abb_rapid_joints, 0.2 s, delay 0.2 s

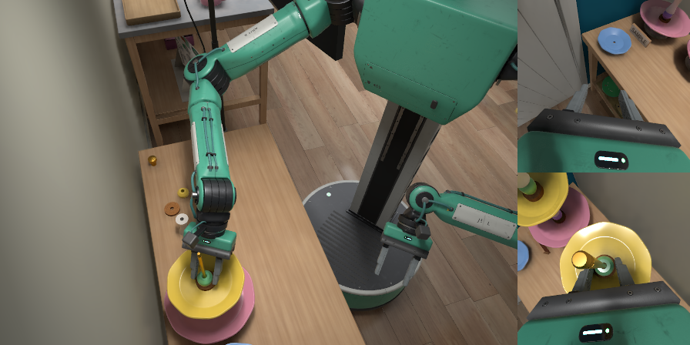R joints 61 33 -73 84 50 -60 -151, 741 -151 180, 49 20 -85, 40 -92 2, 42. L joints 23 45 -73 130 -12 -91 -91, 436 195 120, 70 17 -70, 23 -97 -1, 59. Torso joints 744. Base. Camera 956 170 1051, -48 -37 -79, -62 79 1
T_ROB_R: MoveAbsJ [60.7,33.2,-72.5,84.4,50.1,-59.7,-151.3], vmax, fine, tool0;
T_ROB_R: g_MoveTo 42.3;
T_ROB_L: MoveAbsJ [23.0,44.7,-73.1,129.8,-11.8,-91.3,-91.5], vmax, fine, tool0;
T_ROB_L: g_MoveTo 59.4;
Set_torso [743.9];
Set_base [0.0,0.0,0.0];

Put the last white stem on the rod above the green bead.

T_ROB_R: MoveAbsJ [60.6,33.5,-72.5,84.9,50.0,-59.7,-151.2], vmax, fine, tool0;
T_ROB_R: g_MoveTo 50.9;
